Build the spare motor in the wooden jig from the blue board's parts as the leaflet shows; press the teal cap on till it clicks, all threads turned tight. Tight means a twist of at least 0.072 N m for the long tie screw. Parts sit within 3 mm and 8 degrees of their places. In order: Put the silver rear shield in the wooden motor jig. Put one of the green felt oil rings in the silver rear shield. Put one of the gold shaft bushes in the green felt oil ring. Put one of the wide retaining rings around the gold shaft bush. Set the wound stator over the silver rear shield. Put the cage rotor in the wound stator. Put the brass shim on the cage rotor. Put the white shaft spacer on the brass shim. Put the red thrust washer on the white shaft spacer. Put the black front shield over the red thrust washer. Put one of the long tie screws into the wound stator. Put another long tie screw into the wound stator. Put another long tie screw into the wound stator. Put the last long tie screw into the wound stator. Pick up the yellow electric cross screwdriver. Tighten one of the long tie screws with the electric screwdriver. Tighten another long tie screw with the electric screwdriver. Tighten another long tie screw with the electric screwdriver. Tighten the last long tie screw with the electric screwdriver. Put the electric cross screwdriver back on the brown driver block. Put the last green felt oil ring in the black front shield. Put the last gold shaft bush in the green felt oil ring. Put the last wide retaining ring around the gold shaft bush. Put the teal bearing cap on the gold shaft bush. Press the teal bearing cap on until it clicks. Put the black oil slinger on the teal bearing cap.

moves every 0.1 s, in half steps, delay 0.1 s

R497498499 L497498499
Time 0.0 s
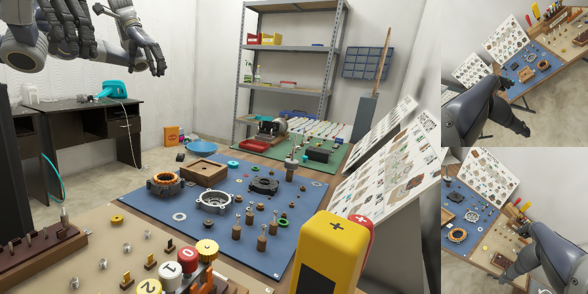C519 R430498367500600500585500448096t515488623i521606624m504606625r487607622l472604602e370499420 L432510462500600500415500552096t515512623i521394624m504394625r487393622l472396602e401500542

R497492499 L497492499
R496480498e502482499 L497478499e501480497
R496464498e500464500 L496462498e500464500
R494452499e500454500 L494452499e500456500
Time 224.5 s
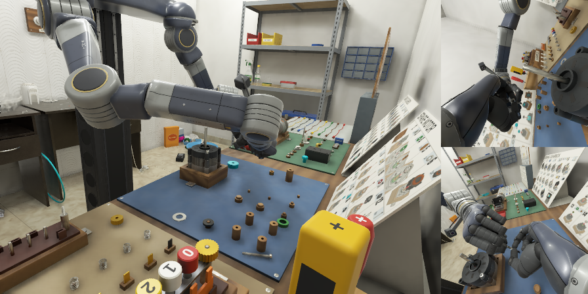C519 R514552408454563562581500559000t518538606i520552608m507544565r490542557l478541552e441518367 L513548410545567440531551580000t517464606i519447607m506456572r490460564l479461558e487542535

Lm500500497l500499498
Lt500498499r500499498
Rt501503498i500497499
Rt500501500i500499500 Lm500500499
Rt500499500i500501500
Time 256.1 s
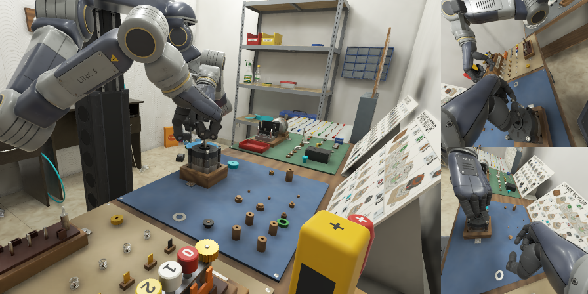C519 R484541378490598517590502544009t518530606i517564608m506543574r490540566l479539559e405531363 L478548419497599490521511597000t517463606i519448608m507456569r490458561l479460555e495543513

R458508531479506488500e455532536 L501508502
R480510538484504491500 L501502502500500500500
R493510532488502494500
R498510518492502496500 L501498502
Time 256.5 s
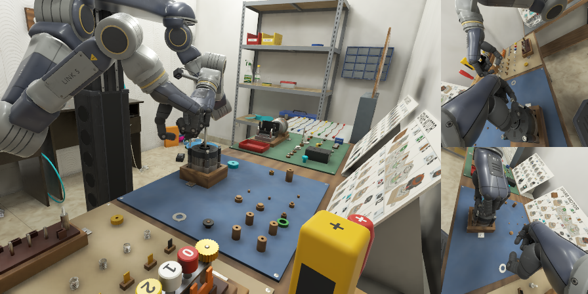C519 R477543384499600503592500540009t518530606i517564608m506543574r490540566l479539559e394538371 L478550419495599491521510597000t517463606i519448608m507456569r490458561l479460555e495543513

R498506508 L499498503
hold
hold
hold
hold
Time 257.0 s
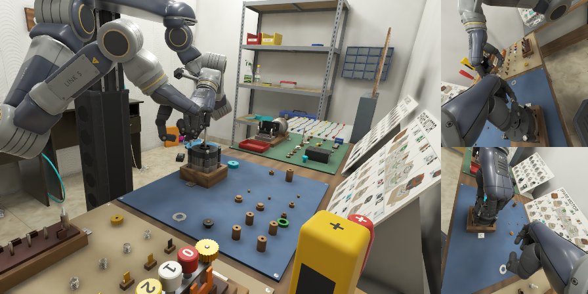C519 R477545385500600500592500539009t518530606i517564608m506543574r490540566l479539559e393540374 L479550419495599491521510597000t517463606i519448608m507456569r490458561l479460555e495543513

hold
hold
hold
R499498503
R501498504
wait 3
L498502504498500504500
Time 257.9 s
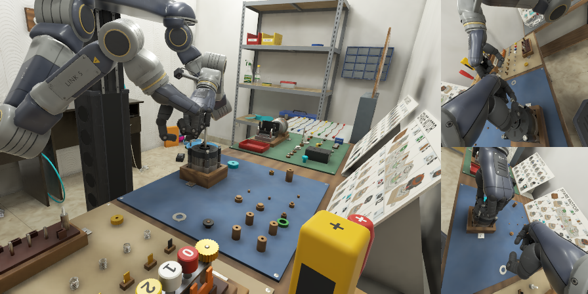C519 R477544386500600500592500539009t518530606i517564608m506543574r490540566l479539559e394540373 L479550419495599491521510597000t517463606i519448608m507456569r490458561l479460555e495543513

L498504504497500507500
L498504504
L498504504
L499504503e502498506
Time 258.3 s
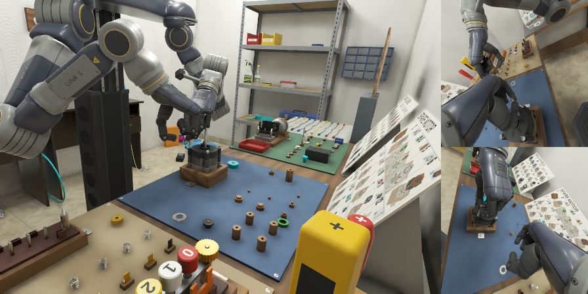C519 R477544386500600500592500539009t518530606i517564608m506543574r490540566l479539559e394540373 L478551419492599490520511597000t517463606i519448608m507456569r490458561l479460555e493544514

L498504501
L498504501
L498504501
L499506503
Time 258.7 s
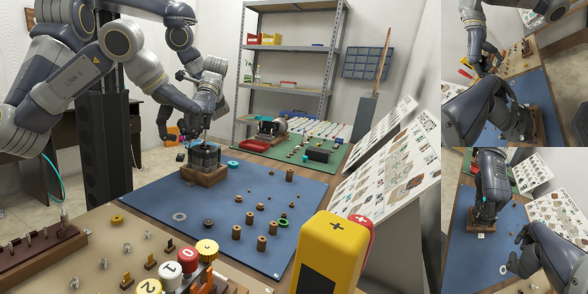C519 R477544386500600501592500539009t518530606i517564608m506543574r490540566l479539559e394540374 L478552419492599490520511597000t517463606i519448608m507456569r490458561l479460555e493544515

L499506503
L498504501
hold
hold
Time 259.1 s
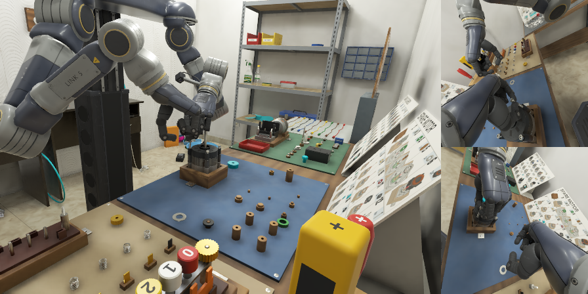C519 R477544386500600501592500539009t518530606i517564608m506543574r490540566l479539559e394540374 L479553419492599490520511597000t517463606i519448608m507456569r490458561l479460555e491545515

hold
L499506503
L499514503
L498518501
L498518501
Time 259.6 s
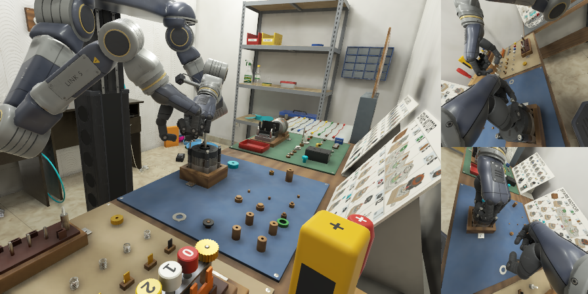C519 R477544386500600501592500539009t518530606i517564608m506543574r490540566l479539559e394540374 L478555419492599490520511597000t517463606i519448608m507456569r490458561l479460555e490546516

L499518503
L499514503
L498508501
hold
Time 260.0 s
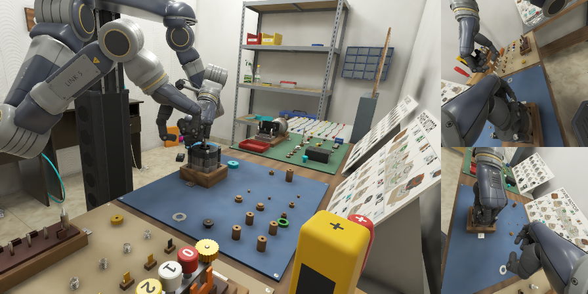C519 R477544386500600501592500539009t518530606i517564608m506543574r490540566l479539559e394540374 L479558419492599490520511597000t517463606i519448608m507456569r490458561l479460555e487547517

Lt501497499
hold
hold
Rt500499502i500501502m500500502
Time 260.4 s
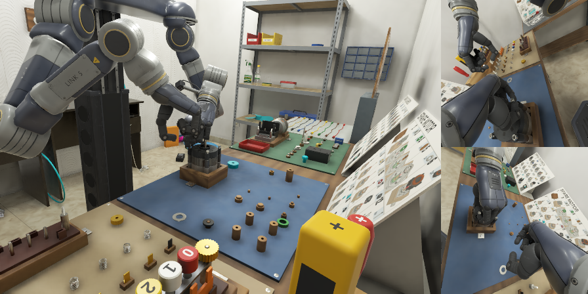C519 R477544386500600501592500539009t518530606i517564608m506543574r490540566l479539559e394540374 L478559419492599490520511597000t518463606i519447608m507456569r490458561l479460555e487547517

Rt500493510i499509511m499501512r500499505l500500501
Rt501482517i498524516m498510532r499501525l501498514
Rt500470515i502533512m498538545r498527550l499509538
Rt498468506i503526504m498559535r498560547l493541546
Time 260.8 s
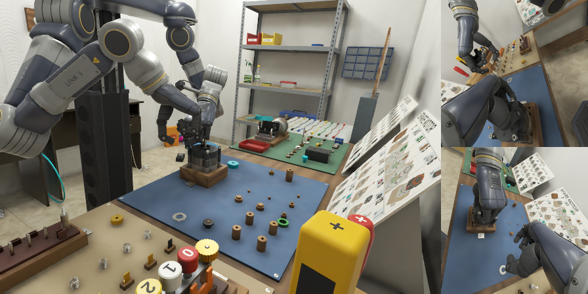C519 R477544386500600501592500539024t518521617i516577621m506544590r490538576l479538564e394540374 L478559419492599490520511597000t518463606i519447608m507456569r490458561l479460555e487547517

Ri505513500m500550516r499558526l491561527
Rt498490499i503506499m500523502r499538503l495549504
Rt499495499m500509499r500516498l499526493
Rl501511495
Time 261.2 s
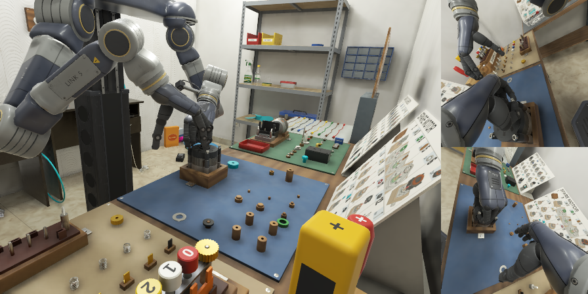C519 R477544386500600501592500539096t516490623i521604625m504603626r488600623l471594607e394540374 L478559419492599490520511597000t518463606i519447608m507456569r490458561l479460555e487547517

Rm500503500l500505497
hold
hold
R499492498501504497500t500513502i500492501m500491500r500491500l500493503 Lt500499500i500501499
R499486496504510495500t500517502i500488501m500488500r500488500l500489505 Lt500501500i500501500
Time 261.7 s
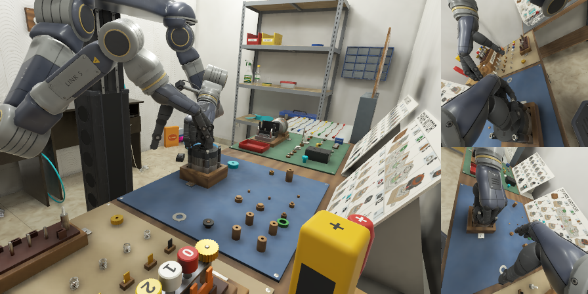C519 R477544386500600501592500539096t515487623i521605624m504607625r488607622l472602604e394540374 L478559419492599490520511597000t518463606i519447608m507456569r490458561l479460555e487547517

R502482489506516491500t499515501i500490500m500488500r500489500l500489504 Lt500502500i500499500
R505480482508520487500t499509499i500494498m500488500r500489500 Lt500503500i500497500
R505478472510524486500t500503499i500493499m500495500r500496500 Lt500504501i499496500
R508480465511528485500t500502500i500495500m500495500r500496500 Lt500507501i499490500m500500501r500500501l500500501
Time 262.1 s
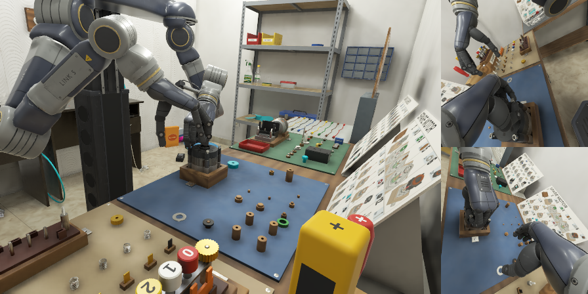C519 R478541383507600504595492529071t515506625i521591625m504591625r488592622l473586610e392542376 L478559419492599490520511597000t517465606i519446608m507456569r490458561l479460555e487547517

R511482463512530482500t500504500i500499500m500499500r500496500 Lt500505501m500500502r500500502l500500502
R511484463512530482500t500508500i500498500m500498500 L499496503t500502499i499494499m500501503
R510484462513530484500t500499500i500499500m500498500l500501500 L499484503t500500499m500500504r500500502l500500502
R510486462513530484500t500497500 L499470503r500500502
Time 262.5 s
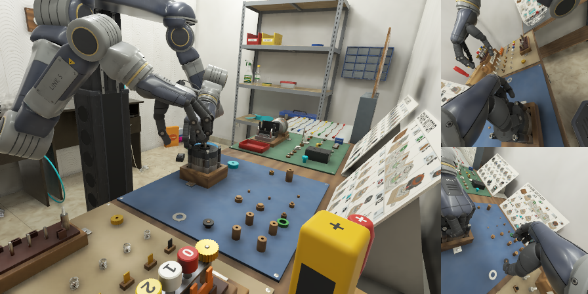C519 R481537375521597511597478506061t515511624i521587625m504588625r488587622l473585610e391545382 L479559419492599490520511597009t517471607i518436608m507457571r490459562l478460557e487547517

R511488463512530482500 L501452504502496499500r500500502
R511488463512530482500l499502499 L505438507503492498500l500501501
R510488462512530482500l499502499 L515424514503492498500m499500501r500501501
R510488462512530482500 L527420525503490498500r500501501
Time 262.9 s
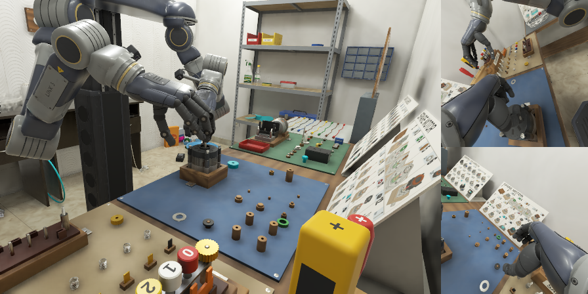C519 R484534367536592514593467482063t515508624i521586625m504586625r488586622l473586610e391548388 L479549420493599491518510598009t517470606i518436608m507456573r490459565l478460558e494544513

R511488463512530482500l500501500 L543428538503490498500l501500501e553458500
R511490463510530483500l500501500 L557442548505490497500
R511492463510530483500 L569462557506490498500
R513492462512530482500l500502499 L572482562506490498500
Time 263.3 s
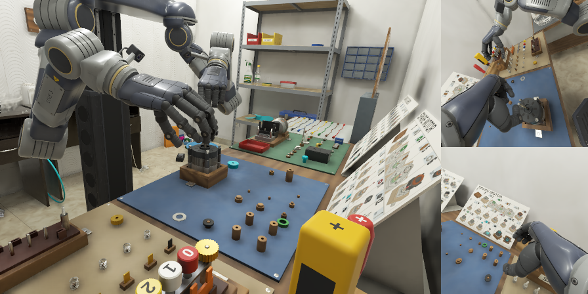C519 R487532358551585512581458458063t515508624i521586625m504586625r488586622l473585611e392551394 L489534427496600493510507599009t517470606i518435608m506457574r490460566l479461559e505535513

R511490463512530482500l500502499 L575502562505488497500
R511490463512530482500 L573516559505488497500
R511492463512530482500l500501500 L568528555506490498500
R512494465512530482500l500501500 L561536550505492497500e467512540
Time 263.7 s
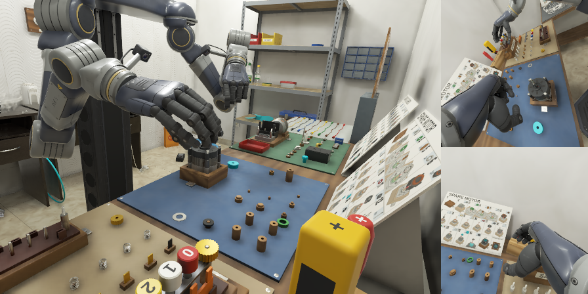C519 R490530349563577507563453438063t515508624i521586625m504586625r488586622l474583611e394552399 L505533440498600497502503600009t517470606i518435608m506457574r490460566l479461559e502536523

R513494462512530482500 L546540539503492498500
R513494462513530484500l499502499 L530538526503494498500
R513494462513530484500l499502499 L515532514503496498500
R511492460512530482500 L506522505
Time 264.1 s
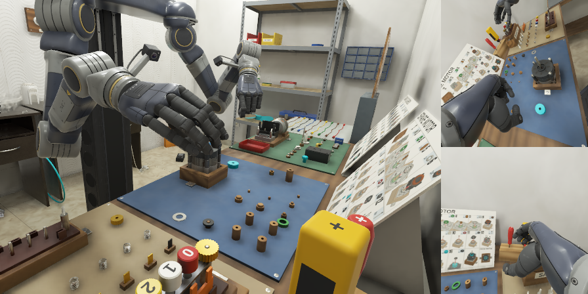C519 R494528340573568499541454421063t515508624i521586625m504586625r488586622l474584611e396553401 L516541449499600499496501600009t517470606i518435608m506457574r490460566l479461559e495539529

R511494463512530482500l500501500 L499510503
R511494463512530482500 L498502501
R514494464512530482500
R514494464512530482500l500502499
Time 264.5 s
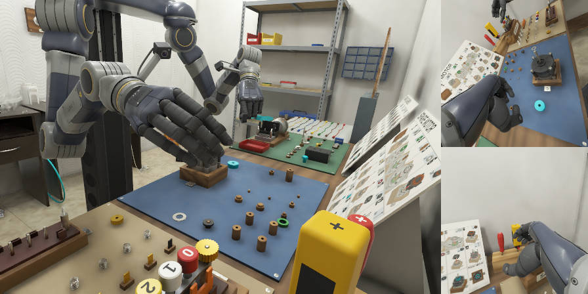C519 R497527331580559487516458411063t515508624i521586625m504586625r488586622l474583611e400553400 L517545450500600500495500600009t517470606i518435608m506457574r490460566l479461559e492541530

R513496462512532482500l500502499
R513494462512532482500e525494476
R514494464514530481500
R513494462514530481500l499505499
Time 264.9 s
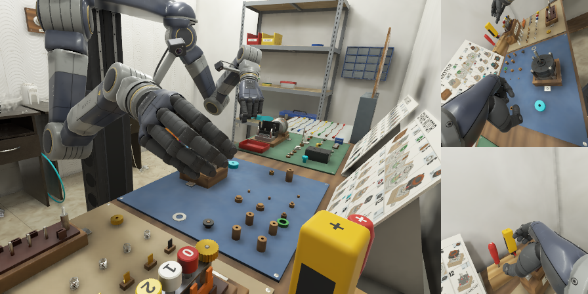C519 R501526322583550473490466406063t515508624i521586625m504586625r488586622l474582611e405552397 L517545450500600500495500600009t517470606i518435608m506457574r490460566l479461559e492541530

R514496464513530484500
R514496464513530484500l499504499
R515496463512532482500l499504499
R515496463512530482500
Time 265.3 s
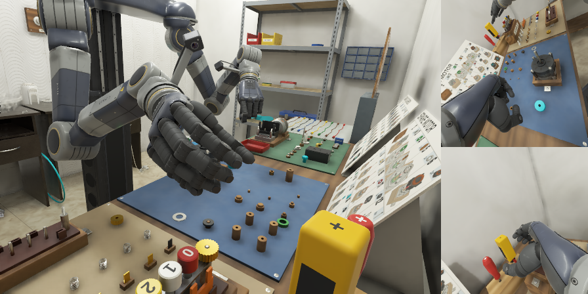C519 R504525313581542460466478409063t515508624i521586625m504586625r488586622l473587610e412549391 L517545450500600500495500600009t517470606i518435608m506457574r490460566l479461559e493541530

R514498464512528482500
R513500466513528484500
R511500473510524486500
R510500479508520490500
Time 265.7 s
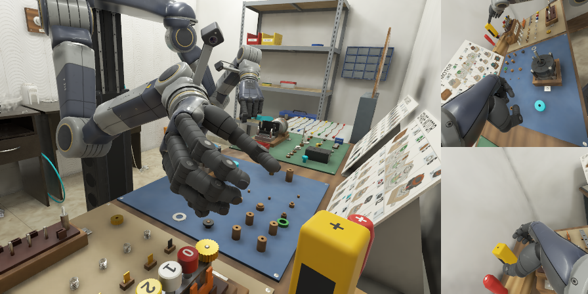C519 R508524304576536446444492417063t515508624i521586625m504586625r488586622l473589609e422545386 L517545450500600500495500600009t517470606i518435608m506457574r490460566l479461559e492541530

R504504485507514493500
R502504492504508495500
hold
hold
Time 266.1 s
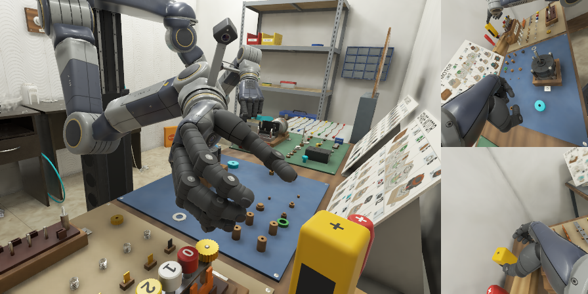C519 R509525300571534439435500424063t515508624i521586625m504586625r488586622l472589609e427542384 L517545450500600500495500600009t517470606i518435608m506457574r490460566l479461559e492541530

hold
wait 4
R507508493
R519518485
R530528477
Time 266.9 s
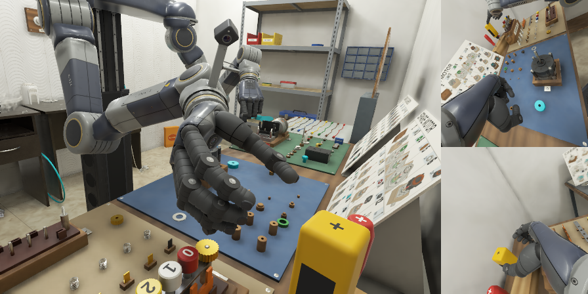C519 R510526300571534439435500424063t515508624i521586625m504586625r488586622l473589609e428541384 L517545450500600500495500600009t517470606i518435608m506457574r490460566l479461559e492541530

R537534469
R538534467
R534532472500498500500
R525524480
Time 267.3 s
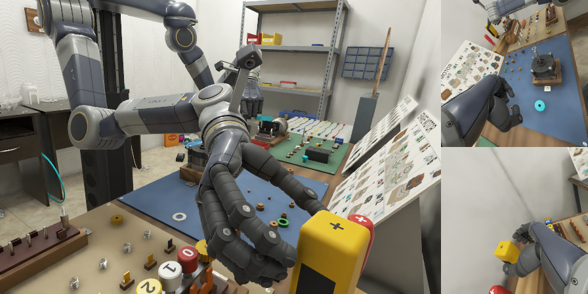C519 R518533293571534439435500424063t515508624i521586625m504586625r488586622l473589609e433537381 L517545450500600500495500600009t517470606i518435608m506457574r490460566l479461559e492541530

R515514487
R507504495
hold
hold
